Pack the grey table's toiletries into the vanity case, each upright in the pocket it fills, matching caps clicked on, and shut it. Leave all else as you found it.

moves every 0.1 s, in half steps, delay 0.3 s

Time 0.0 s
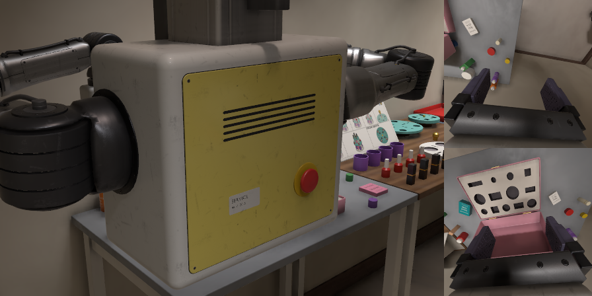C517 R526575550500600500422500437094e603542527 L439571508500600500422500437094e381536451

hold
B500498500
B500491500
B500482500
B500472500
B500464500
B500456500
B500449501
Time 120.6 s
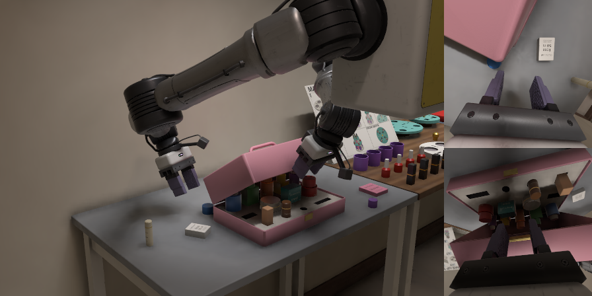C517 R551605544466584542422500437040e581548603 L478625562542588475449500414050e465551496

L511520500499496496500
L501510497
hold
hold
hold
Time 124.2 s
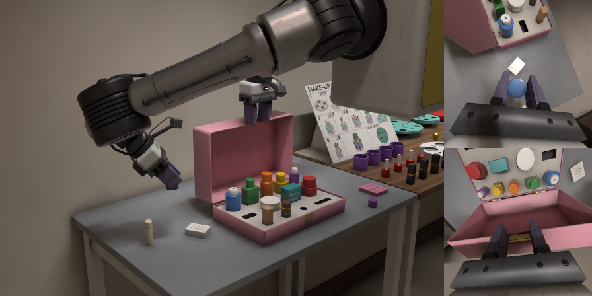C517 R523581579499600501423500437040e594522619 L471607535563577510516500401032e454544454

R493504509497500497500
hold
hold
hold
R502502499502500499512
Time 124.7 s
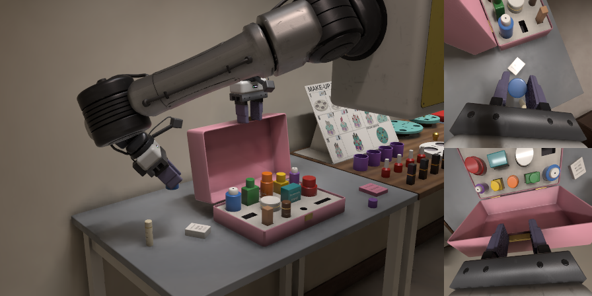C517 R519582584504600495422500437040e592523618 L471607535563577510516500401032e454544454

hold
hold
hold
hold
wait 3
R500492500
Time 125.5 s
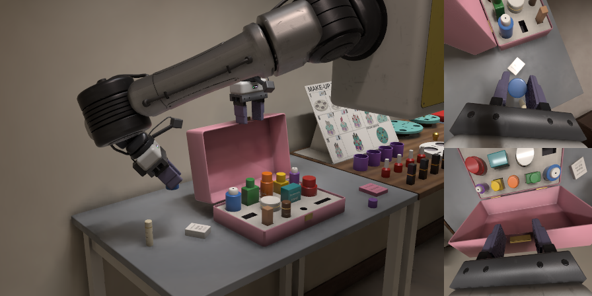C517 R519582584504600495422500437052e591523618 L471607535563577510516500401032e454544454

R500478500
R518478495500502500500 L508500503500496500500
R552496484500506500500 L523500510500490500500
R588522479500510500500 L535502514500488500500
R612542480501514502500 L541502516500486500500
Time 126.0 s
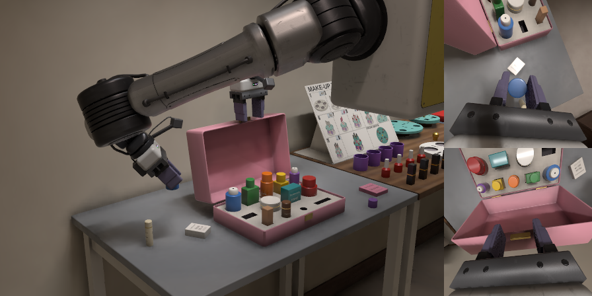C517 R519579584504600496422501437052e591522618 L471607535563577510516500401032e454544454

R621554486501518502500e596526525 L544500519500484500500
R622562487501522502500e597530518 L549500522500480500500
R618566489503524501490e597534512 L554502524500478500500
R617570491503524501500e598538505 L557504525500478500500
R615572492502524499500 L555504526502478499500
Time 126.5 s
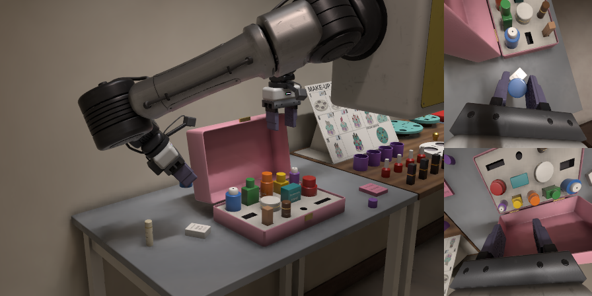C517 R544588580503600496415500447052e608525624 L481607539561577518528500404032e455546453

R615574492502524499500 L554504529502478499500e502508512
R612578491503522501500 L553506527500478500500e503506518
R610580492503522501500 L552506529500480500500
R609582492503520501500 L549508526499480498500
R606582491502518499500 L540510525500482500500
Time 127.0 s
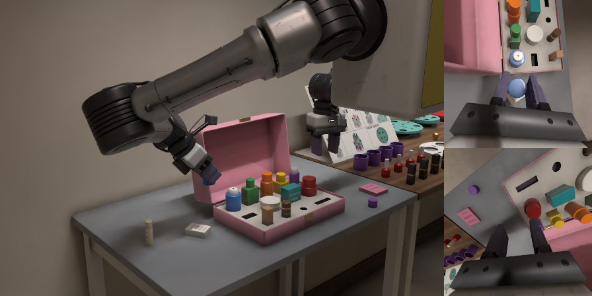C517 R574606577501600498406500466042e634535625 L495608546557577530547500412032e455548455

R599582490502516499500 L535510523500484500500
R584576491502512499500e563518474 L532510522500486500500
R560562494503508501500e538514481 L524512517500490500500
R527542498 L512518508
R506524500 L501518502500498500500
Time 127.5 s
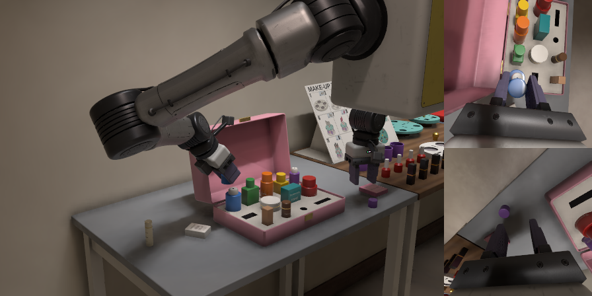C517 R601627575501600499402500482042e659543618 L506610553551577539560500420032e457552460

R498510501 L498512501
hold
hold
L500500500
hold
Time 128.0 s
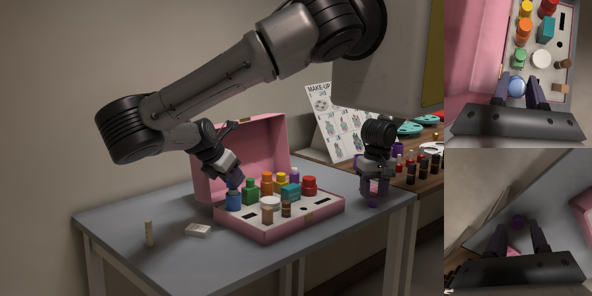C517 R607635575500600500401500484042e663546615 L508614554550577540563500422032e459555462

hold
R501512502 L501506497
R501524504 L503512497
R503532501 L503518497
R502532499 L501524497
R500524500 L500532500
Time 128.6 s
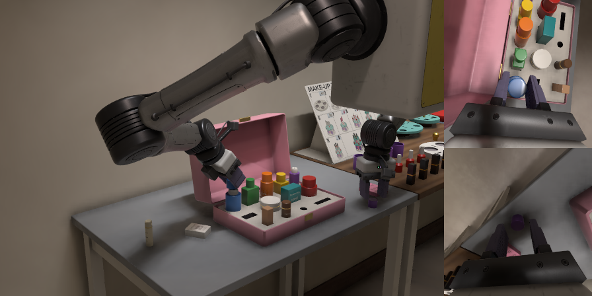C517 R607637575500600501401500484042e663547615 L508615554550577540563500422032e459555462

R498512501 L500536500
R500504500 L499532498
L501528497
L501516497
L501506497
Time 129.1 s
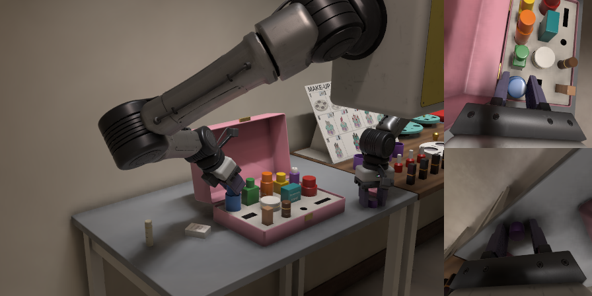C517 R606643575500600500401500484042e662550614 L508619554551576541563499422032e460557462

L501502497
hold
hold
hold
R500500500500500500460 L501502497498500501510
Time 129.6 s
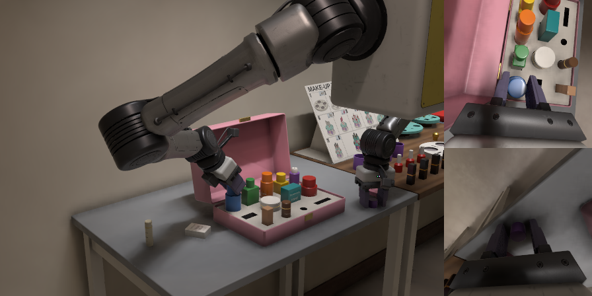C517 R607643575500600501401500484042e662550614 L508619554550576541563500422032e460557462

R500500500500500500460 L501502497498500501508
R500500500500500500460
R499500498500500500460
hold
R500500500
L498498501
R502486499 L500486500e494488500
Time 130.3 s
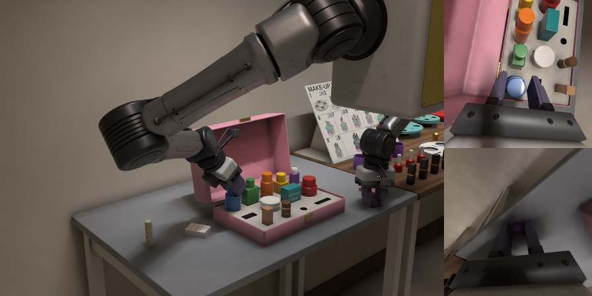C517 R607643575500600501401500484025e662550614 L509619554550577540563500422040e460557462

R494470502 L497470499502502499500e489480498
R468452510500492500500 L483458489503514497500
R434442519500484500500e455474528 L469458475502528495500
R405434526500474500500 L452476465503544492500
R389432530499470498500 L443502458505558490500
